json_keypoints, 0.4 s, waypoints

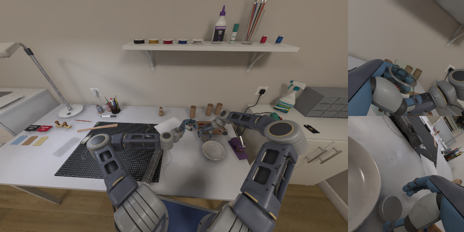R 727 -84 39, 0 0 -100, -9 100 0, 64, tips 13 1 105, 20 78 105, 6 78 106, -8 34 55. L 669 -4 196, 35 -92 -16, -94 -34 -6, 19, tips 13 -20 102, 18 -55 103, 4 -48 103, -10 -54 100. Camera 145 18 698, 74 16 -65, 21 -98 0
{"right": {"points": [726.9, -83.8, 158.8, 730.3, -125.5, 38.8, 723.2, -42.0, 38.8], "thumb": [13.0, 1.4, 104.5], "index": [19.8, 77.5, 105.2], "middle": [5.6, 78.0, 105.7], "ring": [-8.4, 33.7, 55.0]}, "left": {"points": [627.3, 107.1, 214.4, 651.1, -10.4, 194.4, 687.5, 3.0, 197.0], "thumb": [13.0, -19.6, 102.5], "index": [18.0, -54.5, 103.2], "middle": [3.9, -47.6, 103.5], "ring": [-10.2, -53.6, 100.3]}}

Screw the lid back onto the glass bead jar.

{"right": {"points": [726.9, -84.0, 159.2, 730.4, -125.6, 39.2, 723.2, -42.4, 39.2], "index": [19.8, 77.2, 104.7], "ring": [-8.4, 33.9, 54.6]}, "left": {"points": [627.3, 107.2, 214.9, 658.1, -7.7, 195.3, 680.5, 0.5, 196.8], "thumb": [14.2, -54.6, 89.5], "index": [17.5, -44.3, 100.6], "middle": [4.5, -29.5, 93.6], "ring": [-9.5, -44.7, 96.4]}}
